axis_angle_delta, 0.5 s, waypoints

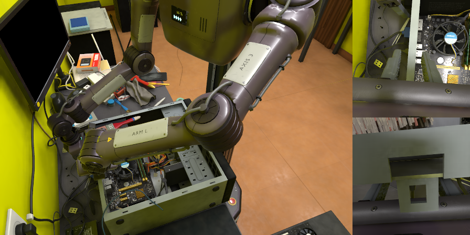R 425 -276 52, -21 11 -97, 47 89 0, 70. L 467 -110 178, -12 -49 -86, -87 46 -14, 34. Base. Camera 635 401 901, -51 -47 -72, -67 74 0

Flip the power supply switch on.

right position: -1.5 1.1 0.6; rotation: 0.39 0.92 0.01 1.9
left position: -0.2 0.2 4.9; rotation: -0.75 0.66 0.01 0.5
base: 0.0 0.0 0.0
